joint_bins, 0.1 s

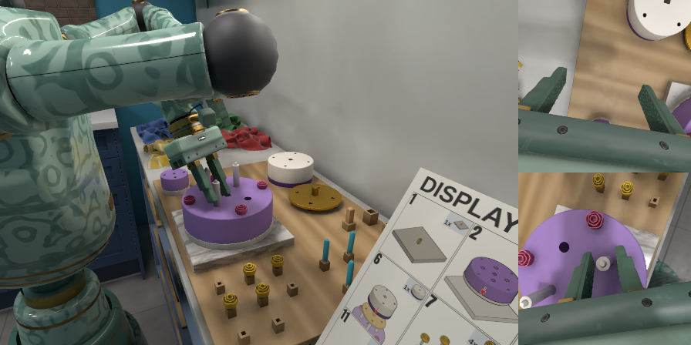R joints 106 22 -108 131 -147 127 -62, 362 -143 133, 29 -40 -87, -81 -58 0, 28. L joints 123 46 -114 127 -124 87 -119, 447 190 191, 34 3 -94, 9 -100 0, 91. Torso joints 340. Base. Camera 256 -721 431, 29 87 -40, 95 -32 -1

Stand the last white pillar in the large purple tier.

129 128 129 128 129 128 128 64 128 128 128 128 128 128 128 211 128 128 128 128
